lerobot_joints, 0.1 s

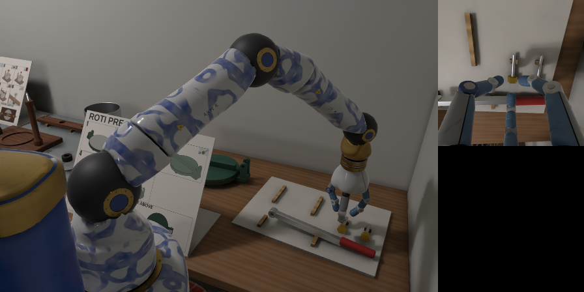R joints 44 55 -17 75 23 48 72, 418 -469 70, 9 -4 -100, -76 -65 -5, 31, tips 0 -23 147, 20 12 146, -20 12 146. Torso joints 589. Base. Camera -388 -242 640, 89 12 -44, 14 -99 1
{"j1.pos": 44.0, "j2.pos": 55.3, "j3.pos": -16.7, "j4.pos": 75.2, "j5.pos": 22.6, "j6.pos": 47.9, "j7.pos": 71.7, "grip.pos": 22, "thumb_x.pos": 0.0, "thumb_y.pos": -23.3, "thumb_z.pos": 146.6, "index_x.pos": 20.3, "index_y.pos": 11.7, "index_z.pos": 146.1, "middle_x.pos": -20.1, "middle_y.pos": 11.9, "middle_z.pos": 146.3, "t1.pos": 588.6, "forward.pos": 0.0, "left.pos": 0.0, "turn_left.pos": 0.0}

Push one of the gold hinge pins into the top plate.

{"j1.pos": 43.4, "j2.pos": 58.1, "j3.pos": -18.3, "j4.pos": 71.2, "j5.pos": 22.1, "j6.pos": 51.3, "j7.pos": 75.4, "grip.pos": 22, "thumb_x.pos": 0.0, "thumb_y.pos": -22.6, "thumb_z.pos": 146.5, "index_x.pos": 20.3, "index_y.pos": 11.7, "index_z.pos": 146.1, "middle_x.pos": -20.5, "middle_y.pos": 12.2, "middle_z.pos": 146.5, "t1.pos": 588.7, "forward.pos": 0.0, "left.pos": 0.0, "turn_left.pos": 0.0}
